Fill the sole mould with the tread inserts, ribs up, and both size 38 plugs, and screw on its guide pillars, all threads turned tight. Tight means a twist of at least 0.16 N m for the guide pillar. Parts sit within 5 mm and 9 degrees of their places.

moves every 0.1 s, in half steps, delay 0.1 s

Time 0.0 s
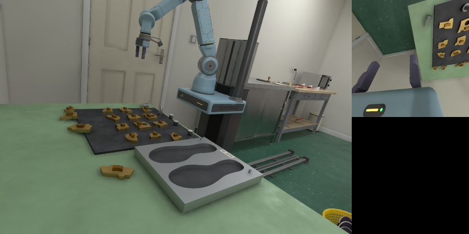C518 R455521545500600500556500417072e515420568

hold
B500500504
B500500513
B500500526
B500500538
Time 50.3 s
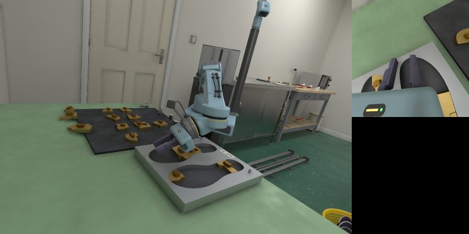C518 R493570384418552478474500597027e541518472

R441496600502550494500
R445498605500550494500
R449498609500552494500
R455498611500556494500
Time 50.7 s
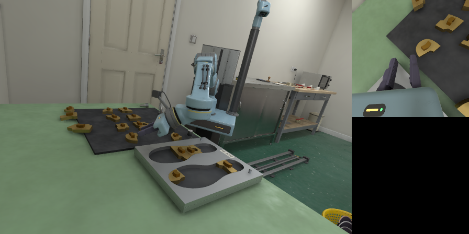C518 R480569406418556508510500599027e535510476

R463500611498558494500e463480521
R469498611498558494500e459480523
R475498607498560492500
R483500602496562494500
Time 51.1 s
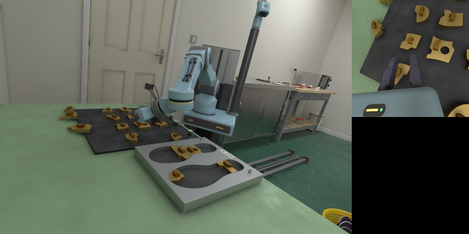C518 R472568430431560540551500586027e527505481

R490500594496562494500
R494500588496560494500
R498500578494560496500
R502500570494562496500
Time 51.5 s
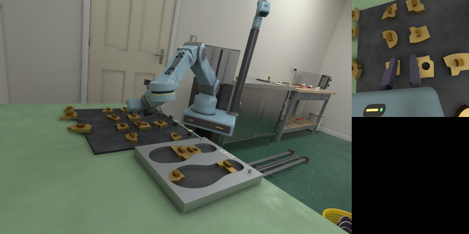C518 R470568450457564564583500556027e520502485

R504502558494560496500
R507502552494560498500e457500525
R507502542494560498500
R503502534494560498500
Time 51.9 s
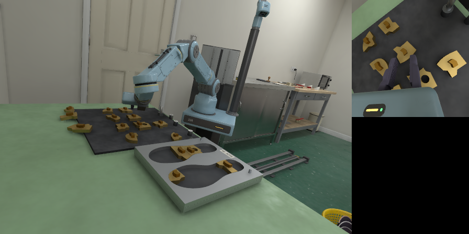C518 R471568463490568573599501514027e512500491

R501502524494560500500
R500502518494558500500
R496504510494560500500
R492504502494560502500
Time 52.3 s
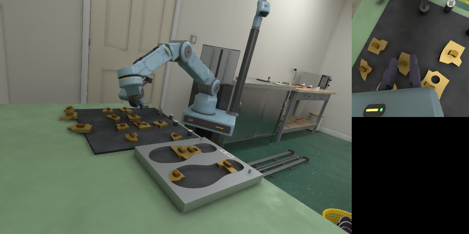C518 R471569468522572566595500469027e504502495

R486506496494558504500
R482506492496554504500
R482508492496544502500
R488510492496530500500
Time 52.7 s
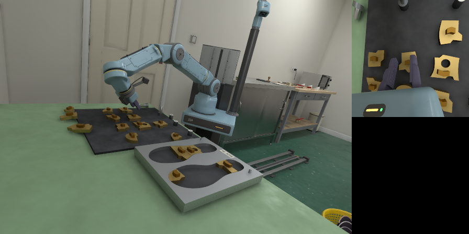C518 R468570467545575549574501433027e497506500

R492506496498516500500
hold
hold
hold
R502518500
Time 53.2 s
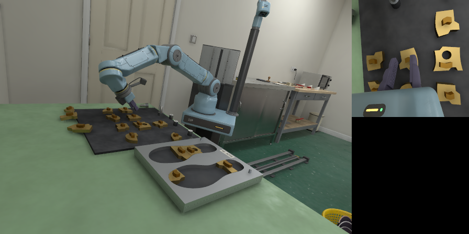C518 R467571466549575543566500425027e494508501

R502534498
R502536498
R500524500
R498514500
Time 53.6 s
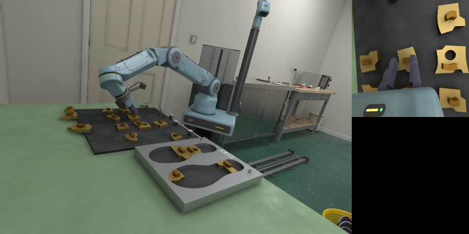C518 R467577466549575544567500425027e493511500

R498510502
hold
hold
hold
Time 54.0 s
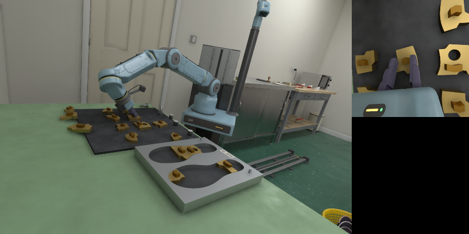C518 R467579466549575543567500425027e493512500

R500500500500500500473
hold
hold
hold
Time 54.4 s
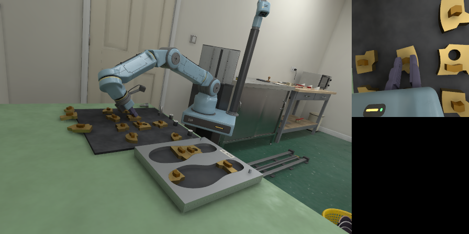C518 R467579466549575543567500425018e493512500

hold
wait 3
R500486500
R502472500500496500500
R508464504500476500500
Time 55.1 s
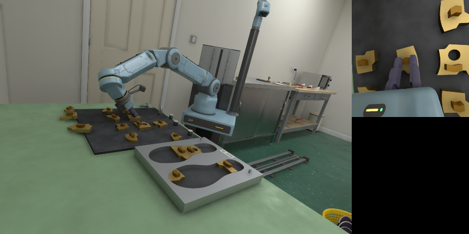C518 R467578466549575544567500425017e493511500

R516468504500456500500
R518476502500446502500
R514484498500444502500e532470489
R510490492500442500500
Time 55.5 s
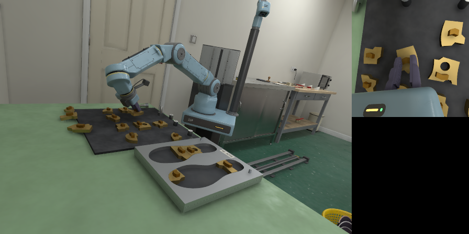C518 R469572467535576555584500446017e499505498

R506492486500442500500
R507492478500444500500
R505494472500444500500
R503496464500442502500
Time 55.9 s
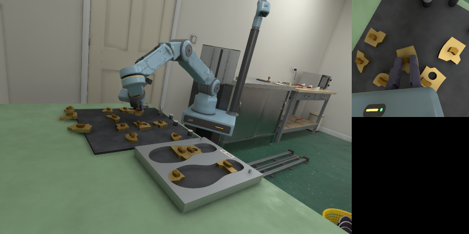C518 R471570464509576565599499487017e506500495

R503496458500442502500
R505496450500444500500
R507496444500444500500
R512496436498444500500
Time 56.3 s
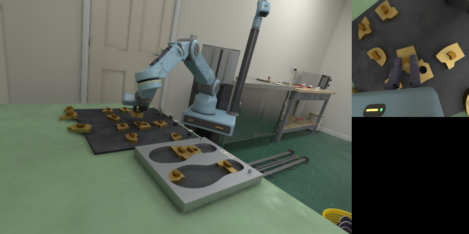C518 R472569455480575563595499530017e513499491

R514496430498442500500
R518498424500442502500e526504483
R522500419500442502500
R526500413498444500500
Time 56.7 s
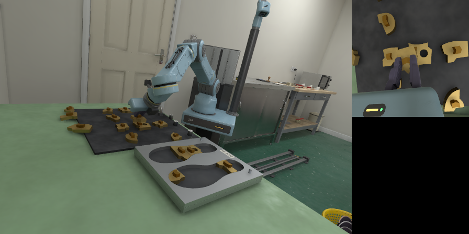C518 R475569440456575549574499568017e520499487

R532498411498444500500
R538500407500442500500
R545500403500442500500
R551502401498444500500
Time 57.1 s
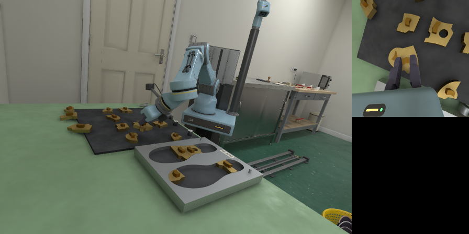C518 R482569421440575526538499592017e527502482

R557500403498446500500
R563500406498448500500
R564502408498448500500
R568504410498448500500e525532479
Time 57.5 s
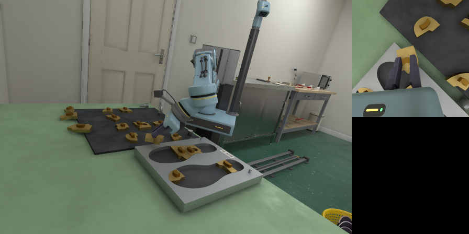C518 R494569400435576499498499600017e534507477

R570502414498452500500e525536481
R574504418498452500500e529536479
R576506424498454500500e531538477
R562508442500466500500
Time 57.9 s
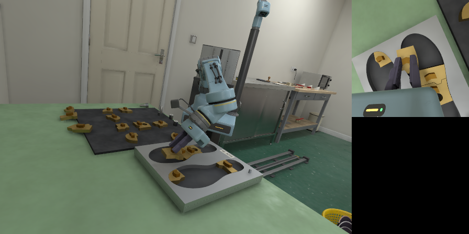C518 R510570380440575474460499592017e541514473

R543508459500476500500
R521504481498488498500
hold
hold
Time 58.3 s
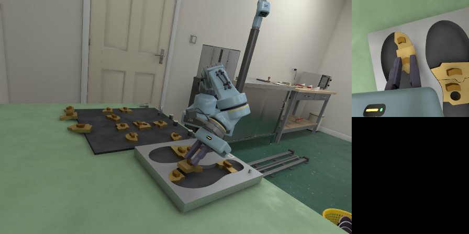C518 R520572371446575463443500582017e545521470

hold
R500500500
R500504500502500502500
R500508498
R500508498500500502500
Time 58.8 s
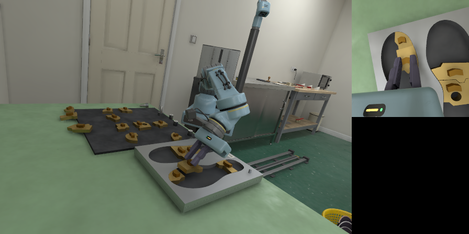C518 R520572371446576463443499582017e545521470

R500506500
R500508500
R500508500
R500508500
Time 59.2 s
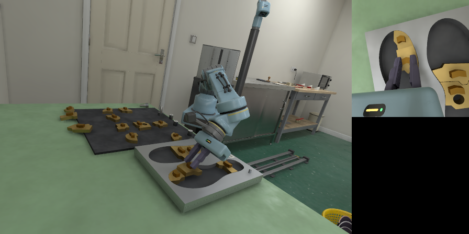C518 R520574371445575463443499582017e546523470

R502508500
R500510500
R500508500
hold
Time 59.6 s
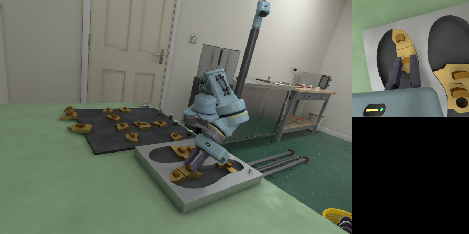C518 R520577371445575463443499582017e546524469

hold
R500504500500500500510
R500504500500500500507
hold
hold
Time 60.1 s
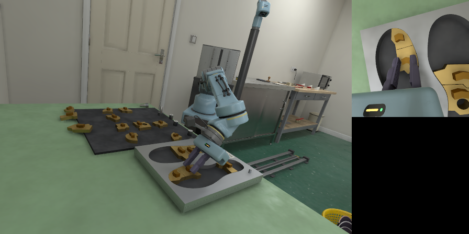C518 R520577371445575463443499582024e546524469

hold
R500498502
R498490504
R498478502
R493470520500508502500
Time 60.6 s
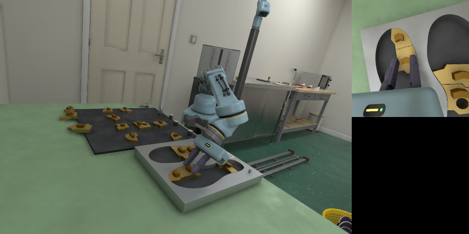C518 R519577371445575463443499582025e545523470

R487464554498524504500
R478464583496536504506
R477478597498540506500e487418534
R479490605498544508500
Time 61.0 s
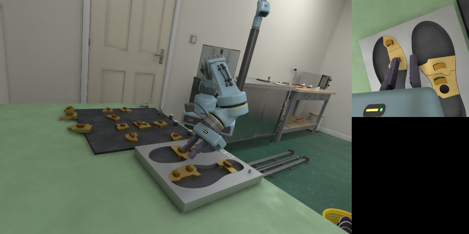C518 R517569381438573471457499590025e544509474

R483496610498544508500
R487498612498544506500
R491502610500544506500
R495504612500544508500
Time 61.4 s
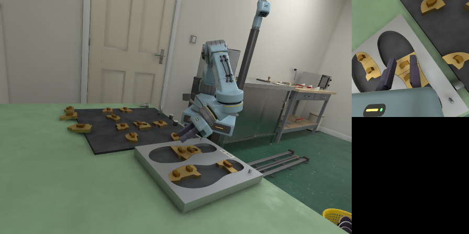C518 R513568402429570488483500598031e543495481

R501508610502542508500e501468520
R503510598502536506500
R504514574502528504500
R505514544502518502500
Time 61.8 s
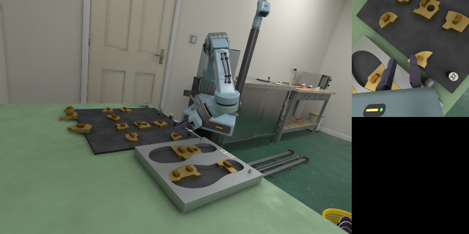C518 R512569425425566510514500599031e544487486

hold
R500504504
hold
hold
R502518500
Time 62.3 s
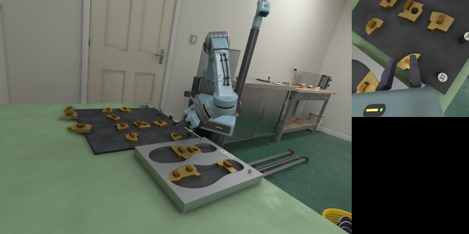C518 R512571433426564519524500597031e544486486

R502534500500502500500
R500536500
R500526500
R500516498
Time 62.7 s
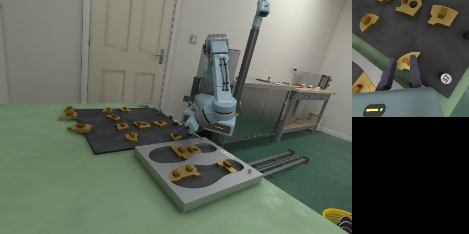C518 R512576433426564519525500597031e544490484

R500510498
hold
hold
R500500500500500500469
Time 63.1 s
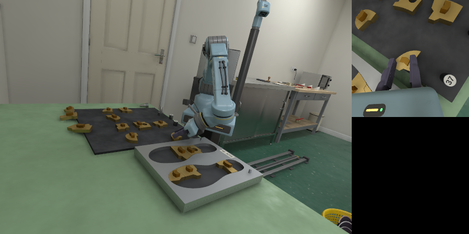C518 R512579433426564519525500597031e544491483

hold
hold
hold
hold
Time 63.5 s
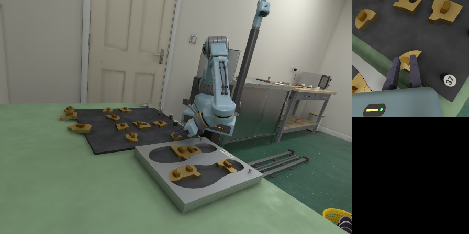C518 R512579433426564519525500597021e544491483

hold
hold
hold
R500476500
R498452494500496500500
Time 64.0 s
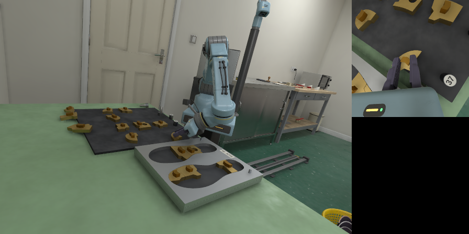C518 R512579433426564519525500597021e544491483

R489444464500482500500
R478452431500468500500
R474466407498458500500e486508498
R475478397498452502500e480520491
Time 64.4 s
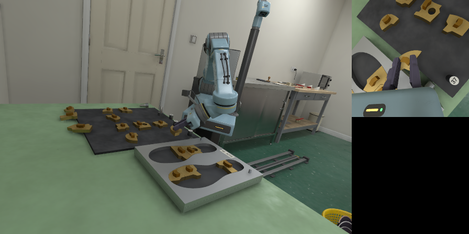C518 R509568423424565507509500600021e544488486

R479490391498450502500
R487492390498448500500
R495494390498446500500
R499496390498444500500
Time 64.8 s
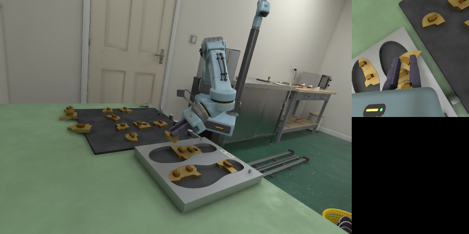C518 R506566400427564478471500596021e541493483

R507500392500444500500
R513500394500444500500
R521504397498444498500e471562479
R525508403498444498500
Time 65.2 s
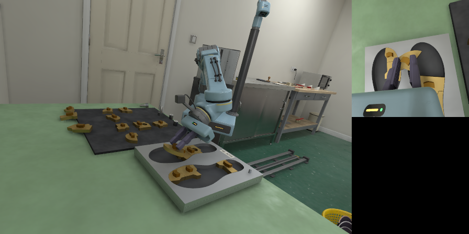C518 R508566376442565451435500576021e537503478

R526514415498446500500
R532516425498450500500
R526520441498460500500
R517526458498470500500
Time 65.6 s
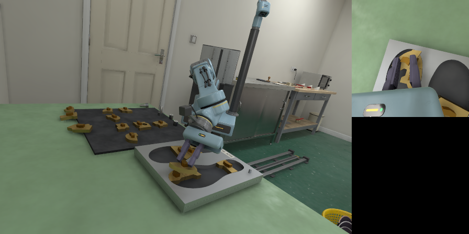C518 R515569359464565433412500547021e533519474

R511518478498484500500
R502508492500494498500
hold
hold
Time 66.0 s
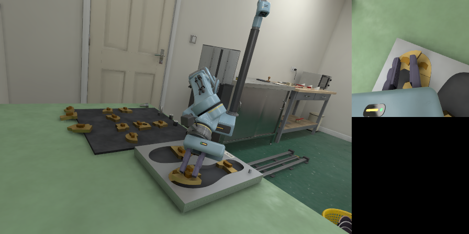C518 R516572354472565429407501537021e534528471

hold
R502502500498500500500
R502506500498498500500
R500508500
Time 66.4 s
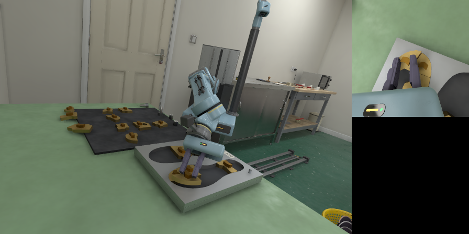C518 R517573354472565429407501537021e533528471

R500510500
R502510500
R500510500
R500508500
